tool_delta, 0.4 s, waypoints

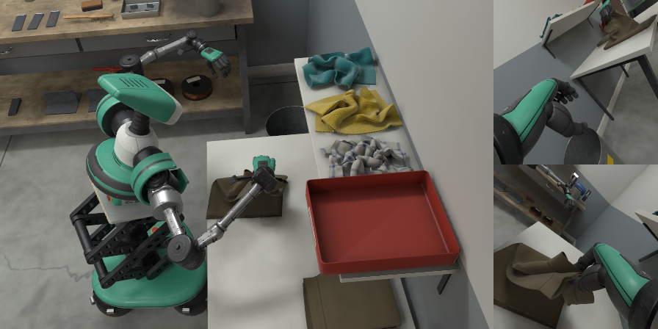R -28 1292 1108, 0 96 28, -4 -28 96, 0, tips 14 36 125, 20 51 126, 4 51 126, -12 48 122, -27 49 110. L -203 1386 1819, 36 87 -34, -63 49 59, 57, tips 15 -11 124, 21 -83 125, 4 -83 125, -13 -84 122, -27 -85 109. Base. Camera 2241, -4 74 67, 100 6 0

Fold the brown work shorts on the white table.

R500578484509500500500t503522492i500487494m501493496r500499499l500500500 L500500500500500500501t500500500i500500500m500499500r500500500 B500500500
